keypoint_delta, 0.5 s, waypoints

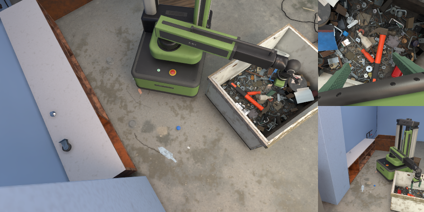R 608 1248 529, 0 100 0, -40 0 -92, 110. Camera 1499, -9 94 32, 100 9 0

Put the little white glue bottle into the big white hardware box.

R500433500
